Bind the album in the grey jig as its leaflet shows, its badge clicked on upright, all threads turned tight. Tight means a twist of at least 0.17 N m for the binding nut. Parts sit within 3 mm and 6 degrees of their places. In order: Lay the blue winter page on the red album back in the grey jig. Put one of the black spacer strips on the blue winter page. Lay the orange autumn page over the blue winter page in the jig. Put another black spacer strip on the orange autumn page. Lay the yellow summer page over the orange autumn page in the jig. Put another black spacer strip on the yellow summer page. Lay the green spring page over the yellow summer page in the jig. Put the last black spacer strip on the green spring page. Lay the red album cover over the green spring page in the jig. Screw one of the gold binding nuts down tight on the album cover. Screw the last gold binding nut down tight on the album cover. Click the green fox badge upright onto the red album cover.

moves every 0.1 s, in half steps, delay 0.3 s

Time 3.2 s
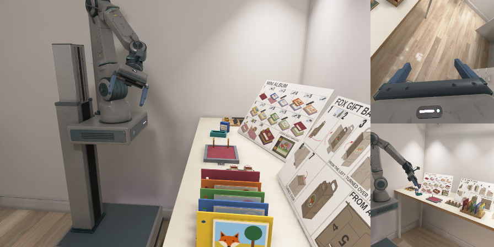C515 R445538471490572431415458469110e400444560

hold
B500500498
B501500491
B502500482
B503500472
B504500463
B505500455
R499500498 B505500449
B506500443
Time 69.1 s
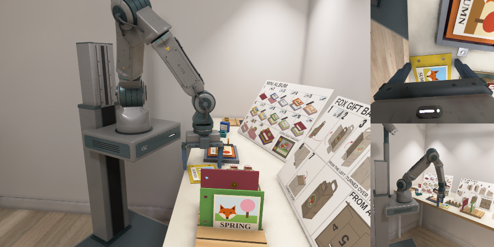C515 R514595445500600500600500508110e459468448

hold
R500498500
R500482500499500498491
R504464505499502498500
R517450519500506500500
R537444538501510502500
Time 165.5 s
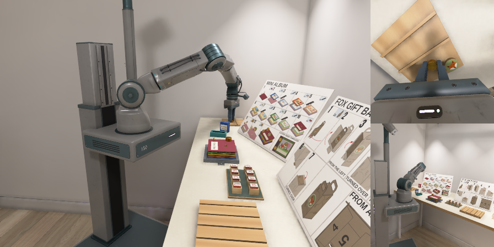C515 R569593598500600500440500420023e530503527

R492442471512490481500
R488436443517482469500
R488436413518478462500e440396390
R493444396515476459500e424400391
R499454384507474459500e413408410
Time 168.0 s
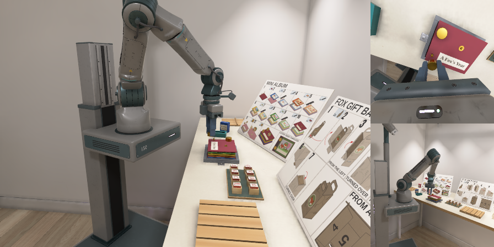C515 R526579488500600500533500406023e466468449

R507502502
R514504504
R517506505
R515506505
R510504505
R507504502
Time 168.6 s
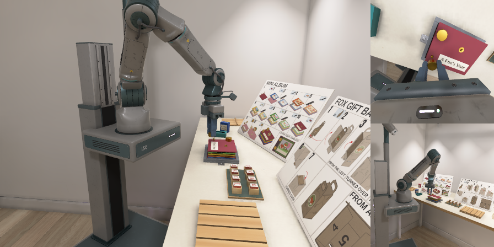C515 R528579488500600500533500406023e468469449

R504504501
hold
R500504500
R500508500
R500510500
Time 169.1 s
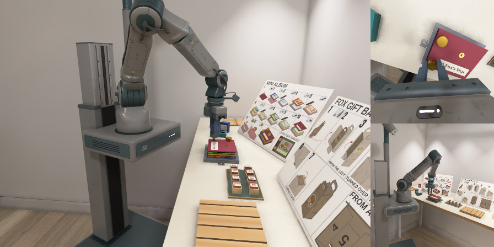C515 R530581489500600500533500406023e471470449

R500508500
hold
R499508498
hold
hold
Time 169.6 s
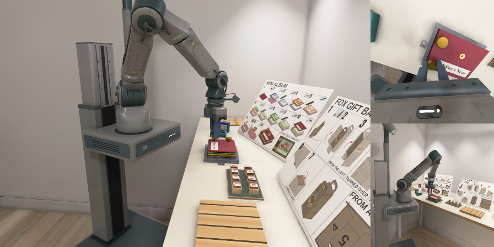C515 R530582489500600500533500406023e472471449

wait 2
R499506498
R499504498
R497504499
hold
R498502501
R501502502
R500504500
R502504499
hold
R501504497
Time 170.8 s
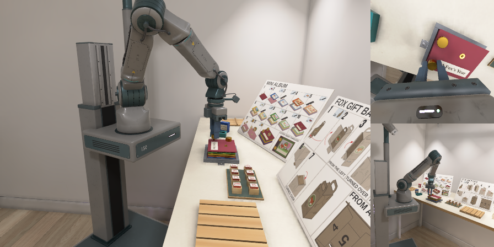C515 R530582489500600500533500406023e472471449

R501502496
hold
R499504496
R497504497
R495504498
R494504500
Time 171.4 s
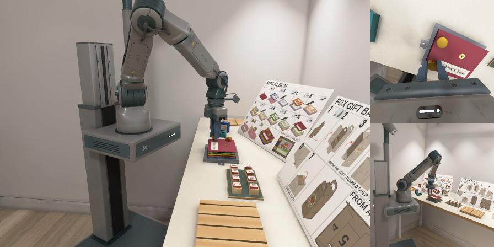C515 R531582489500600501533501406023e472471449

R494504502
hold
hold
R499500498
R499502498
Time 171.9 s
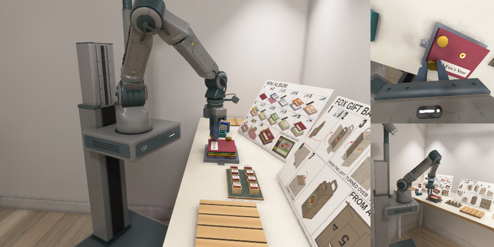C515 R530582489500600500533500406023e472471449

R499504498499500498500
R500504500
R500504500
R502504499
R502506499
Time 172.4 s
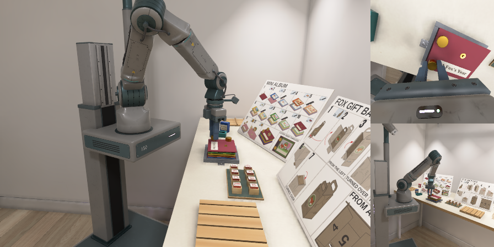C515 R530583489501600500533500406023e472471449

R502506499499500498500
hold
R500504500
hold
hold
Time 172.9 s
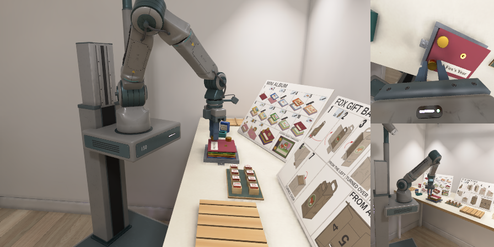C515 R530583489501600500533499406023e472471450

hold
R500500500
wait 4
R500500500500504500500
R500502500501516502500
R500502500501538502500
R500502500501566502500
R500502500501586502500
R500504500501594502500
